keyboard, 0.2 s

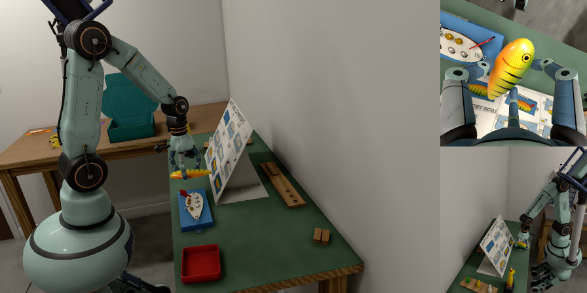R -182 542 1058, 2 100 -3, 1 3 100, 68, tips 0 -44 147, 36 21 146, -35 20 147. Base. Camera 625, -4 40 92, 99 10 0

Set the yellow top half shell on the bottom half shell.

> d8 s24 e17 l1 x15
